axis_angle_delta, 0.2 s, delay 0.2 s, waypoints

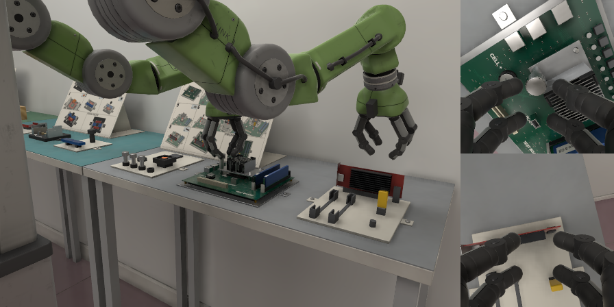R 569 -337 1020, 42 -7 -90, -17 -99 0, 30, tips 18 -23 147, 18 23 147, -18 23 147, -18 -23 147. L 504 45 960, -4 -6 -100, 86 -52 0, 27, tips 19 21 147, 18 -21 147, -18 -18 146, -18 18 145. Base. Camera -232 -488 1192, 79 56 -25, 58 -82 1

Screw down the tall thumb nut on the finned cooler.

right position: 0.0 0.0 0.0; rotation: 0.32 0.30 -0.90 0.9; gripper: 3.0; thumb: 0.0 -0.1 0.0; index: 0.0 0.1 0.0; middle: 0.0 0.0 0.0; ring: 0.0 0.0 0.0
left position: 1.6 0.0 0.0; rotation: 0.00 0.00 1.00 56.0; gripper: 2.7; thumb: 0.0 0.0 0.0; index: 0.0 0.0 0.0; middle: 0.0 -0.1 0.0; ring: 0.0 0.3 0.1
base: 0.0 0.1 0.0
